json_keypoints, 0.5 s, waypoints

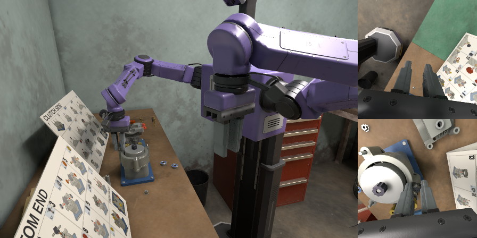R 516 -180 125, 0 0 -100, 88 -47 0, 17. L 421 330 317, 0 0 -100, 100 7 0, 26. Base. Camera 718 639 534, -48 -81 -34, -86 51 -1
{"right": {"points": [516.1, -179.8, 244.9, 499.3, -171.0, 125.0, 532.3, -188.7, 124.9]}, "left": {"points": [420.5, 329.6, 437.5, 443.3, 331.3, 317.5, 397.8, 327.9, 317.5]}, "base": [0.0, 0.0, 0.000]}

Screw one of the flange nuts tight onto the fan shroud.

{"right": {"points": [516.6, -179.9, 244.9, 507.2, -175.0, 124.9, 525.2, -184.6, 124.8]}, "left": {"points": [420.7, 329.3, 437.4, 443.4, 331.1, 317.4, 397.9, 327.7, 317.4]}}
